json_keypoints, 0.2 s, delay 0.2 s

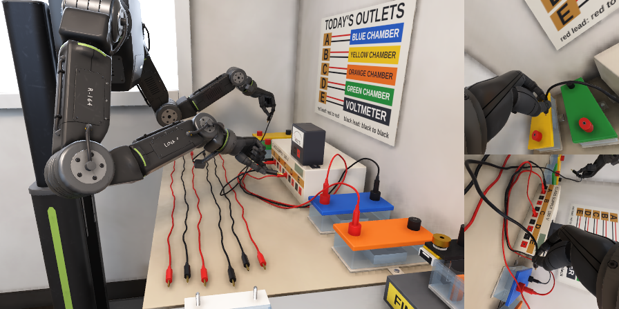R 439 -155 121, 70 -38 -60, 49 87 3, 0, tips 16 32 104, 14 49 105, 5 37 56, -9 35 50, -18 34 45. L 581 325 181, 25 -1 -97, -93 -26 -24, 0, tips 17 -33 104, 15 -49 105, 6 -37 56, -8 -34 50, -18 -34 46. Base. Camera 234 -935 410, 15 94 -30, 99 -15 0
{"right": {"points": [355.4, -109.5, 193.1, 434.5, -163.5, 120.2, 444.4, -146.1, 120.8], "thumb": [16.2, 32.4, 104.0], "index": [14.4, 48.6, 105.2], "middle": [5.3, 37.0, 56.4], "ring": [-8.7, 35.0, 49.7], "little": [-18.1, 34.1, 45.3]}, "left": {"points": [550.7, 326.0, 297.1, 571.8, 322.3, 178.6, 590.5, 327.5, 183.5], "thumb": [16.5, -32.7, 103.6], "index": [15.0, -49.2, 104.8], "middle": [5.6, -36.7, 56.4], "ring": [-8.1, -34.4, 50.2], "little": [-18.0, -33.6, 45.7]}, "base": [0.0, 0.0, 0.000]}

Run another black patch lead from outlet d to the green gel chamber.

{"right": {"points": [364.4, -61.3, 171.7, 457.7, -85.3, 99.5, 460.9, -65.6, 99.7], "thumb": [16.8, 38.7, 101.9], "index": [15.8, 41.4, 102.9], "middle": [5.2, 37.0, 56.6], "ring": [-8.4, 34.7, 49.9], "little": [-17.7, 34.1, 45.3]}, "left": {"points": [611.0, 338.4, 302.9, 639.8, 300.6, 192.3, 657.8, 308.4, 196.1], "thumb": [17.2, -38.6, 101.6], "index": [15.4, -43.6, 102.8], "middle": [5.5, -36.6, 56.7], "ring": [-8.3, -33.7, 50.9], "little": [-17.8, -33.6, 45.6]}}
